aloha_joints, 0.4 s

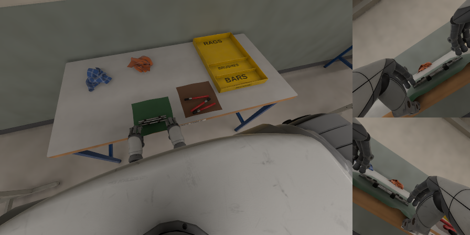R joints -12 24 -65 104 -87 -64 103, 371 -60 811, 71 2 -71, 71 -5 71, 40, tips 14 23 134, 25 78 135, 6 79 135, -12 79 131. L joints -30 18 -34 108 -110 -23 118, 381 107 810, 70 -12 -70, -70 5 -71, 40, tips 14 -23 134, 25 -79 135, 7 -79 136, -11 -79 131. Torso joints 785. Base. Camera 109 -19 1462, 42 -14 -90, -31 -95 0
[-0.522, 0.321, -0.587, 1.884, -1.922, -0.407, 2.051, 0.39, 0.014, -0.023, 0.134, 0.025, -0.079, 0.135, 0.007, -0.079, 0.136, -0.011, -0.079, 0.131, -0.204, 0.423, -1.130, 1.817, -1.527, -1.109, 1.802, 0.38, 0.014, 0.023, 0.134, 0.025, 0.078, 0.135, 0.006, 0.079, 0.135, -0.012, 0.079, 0.131, 0.785, 0.000, 0.000, 0.000]

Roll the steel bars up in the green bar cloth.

[-0.542, 0.304, -0.572, 1.919, -1.895, -0.378, 2.002, 0.38, 0.014, -0.023, 0.134, 0.026, -0.078, 0.136, 0.007, -0.079, 0.136, -0.011, -0.079, 0.131, -0.211, 0.423, -1.127, 1.854, -1.517, -1.107, 1.765, 0.38, 0.014, 0.022, 0.134, 0.025, 0.079, 0.136, 0.007, 0.078, 0.136, -0.011, 0.079, 0.131, 0.785, 0.000, 0.000, 0.000]
